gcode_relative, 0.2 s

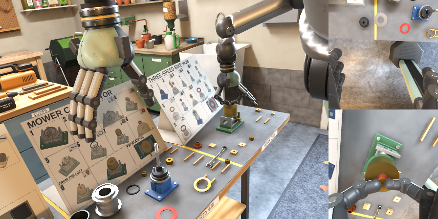R 543 -258 103, -5 -3 -100, -87 -49 6, 4, tips 0 -13 129, 23 94 136, 0 9 130, -23 96 135. L 386 398 360, -1 0 -100, 0 -100 0, 126, tips 0 76 145, 23 -74 147, 0 -74 147, -23 -74 147. Base. Camera 23 641 535, 66 -65 -39, -73 -68 -11

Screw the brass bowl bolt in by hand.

T1 G91 G1 X-0.4 Y0.6 Z-0.1 A0.0 B0.0 C-23.6 S0.0
T1 M100 (index) 0.0 -4.8 2.8
T1 M100 (ring) 0.0 -4.2 2.2
